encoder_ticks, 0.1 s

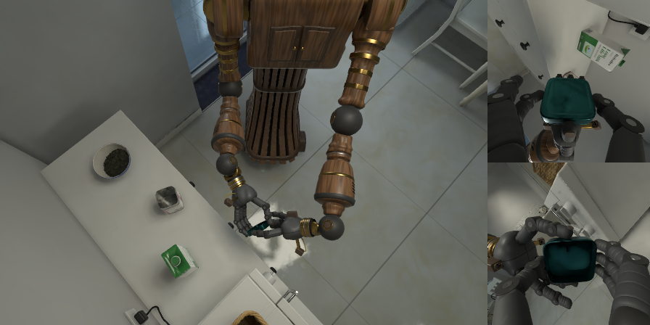R joints 7 -2 97 48 -39 81, 685 -114 176, 85 48 -20, 26 -73 -63, 75, tips 0 -44 145, 23 47 147, 0 48 147, -23 48 147. L joints 53 -12 35 -129 84 -58, 695 -102 175, -5 -85 -53, 45 -49 75, 74, tips 0 46 145, 23 -77 145, 0 -46 146, -23 -77 145. Torso joints 808. Camera 828 -159 1249, -32 -1 -95, -2 100 0
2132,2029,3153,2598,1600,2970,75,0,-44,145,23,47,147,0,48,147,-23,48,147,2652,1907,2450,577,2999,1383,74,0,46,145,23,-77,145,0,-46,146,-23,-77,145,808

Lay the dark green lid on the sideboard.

2131,2030,3155,2598,1600,2970,60,0,-2,131,23,20,143,0,22,144,-23,22,144,2653,1906,2448,577,2999,1382,59,0,2,131,23,-77,145,0,17,118,-23,-77,145,808
